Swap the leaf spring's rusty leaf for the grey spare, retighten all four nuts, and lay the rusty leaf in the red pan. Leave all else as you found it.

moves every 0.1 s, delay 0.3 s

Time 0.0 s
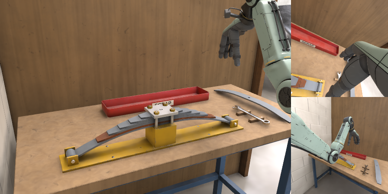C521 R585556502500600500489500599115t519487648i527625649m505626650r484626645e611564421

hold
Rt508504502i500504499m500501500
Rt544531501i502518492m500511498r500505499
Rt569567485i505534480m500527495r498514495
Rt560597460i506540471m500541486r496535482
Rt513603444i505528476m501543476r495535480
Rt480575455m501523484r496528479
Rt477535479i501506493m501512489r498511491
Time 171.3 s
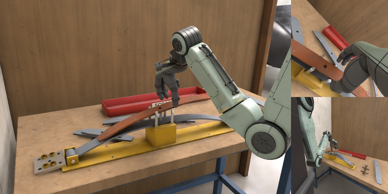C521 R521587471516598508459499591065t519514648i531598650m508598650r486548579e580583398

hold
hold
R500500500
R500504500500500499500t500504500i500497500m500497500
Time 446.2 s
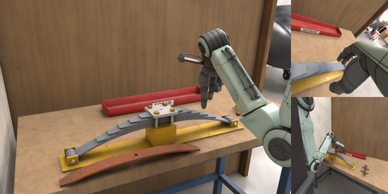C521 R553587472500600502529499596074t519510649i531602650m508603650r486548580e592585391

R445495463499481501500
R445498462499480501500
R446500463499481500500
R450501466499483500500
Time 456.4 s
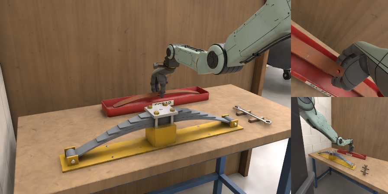C521 R520616565500600499460500592039t520526649i531584650m508584650r486552567e568546459

R500499499
hold
hold
R501501499t501516497i499491498m500492498
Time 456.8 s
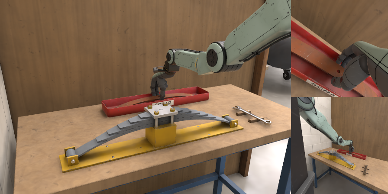C521 R520619565499600500460500592039t520526649i531584650m508584650r486552567e567545460

Rt500501500i500500501m500499500
Rt500499500i500501500m500501500
hold
R500502499i500501499m500501499
Rt500500499i500501500m500501500
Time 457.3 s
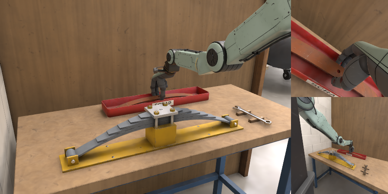C521 R520619565499600500460500592042t520524649i531585651m508585651r486552567e567545460

Rt500496500i500505500m500505500r500500501
Rt500495500i500507500m500507500r500498505
Rt500497500i500505499m500504499r500499506
Rt499500500i500501500m500502500r500499506
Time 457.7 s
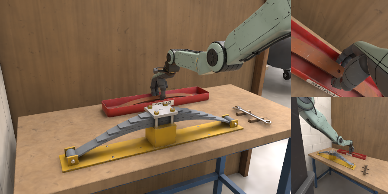C521 R520620565499600500460500592044t520523648i531587650m508587650r486552567e567545460

Rt500501500m500502500r500499506
Rt500501500r500499505
R500496500m500503500r500498505
R500490500
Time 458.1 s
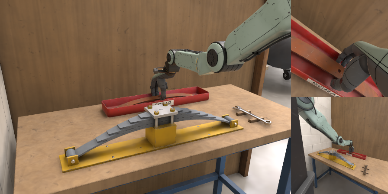C521 R520620564499600500460500592052t519520648i531592650m508590649r486551574e567545460

R500484500
R500479500m500499500
R500481500
hold
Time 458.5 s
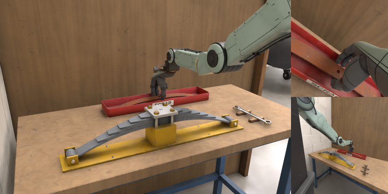C521 R520617564499600500460500592052t519520648i531591650m508592649r486548579e568547459

hold
R500500500
hold
hold
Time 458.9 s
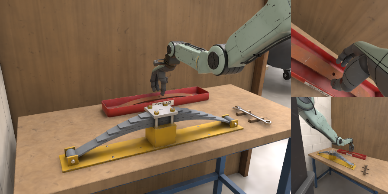C521 R520611564499600500460500592052t519521648i531591650m508591649r486548580e568547459

R500491499t500497500i500503499m500504500
R501482497t500493500i500507499m500507500
R504475491t500490500i500510499m500510500
R508471483t500489500i500511500m500510500
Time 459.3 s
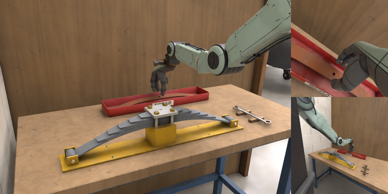C521 R520609564499600500460500592053t519520648i531592650m508592649r486548580e568548459

R511471477t500489500i499511500m500511500
R513474473t500489500i499511500m500511500
R513475471t500489500i500511500m500511500
R514473470t500489500i500511500m500511500
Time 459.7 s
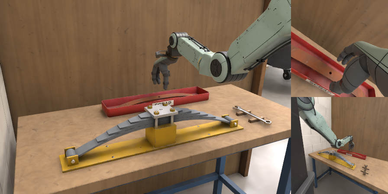C521 R523597558499600501460499592078t519508649i531605650m508605650r486548580e571555453

R513476472t500489500i500508501m500511500
R510483479t500490499i500506500m500510500
R506490488i500503500
R502496496i500504499
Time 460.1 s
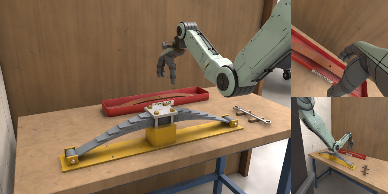C521 R529586545499600501460499592107t519493649i531620650m508619650r486548580e574563445

hold
hold
Ri500501500
hold
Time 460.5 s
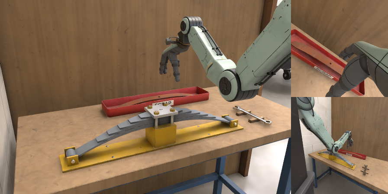C521 R531584542499600500460500592115t519487648i531624649m508625650r486548580e575564444

hold
hold
hold
hold
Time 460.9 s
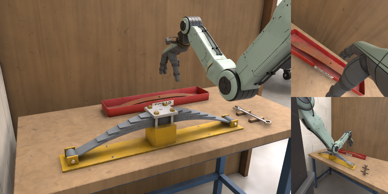C521 R531583542499600500460500592115t519487647i531625649m508625650r486548580e575564444

hold
hold
hold
hold
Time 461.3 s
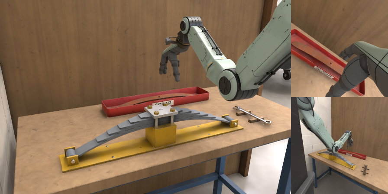C521 R531584542499600500460500592115t519487647i531625649m508625650r486548580e575564444

hold
hold
hold
hold
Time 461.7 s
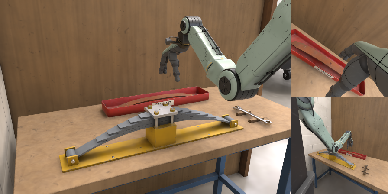C521 R531584542499600500460500592115t519487647i531625649m508625650r486548580e575564444

done
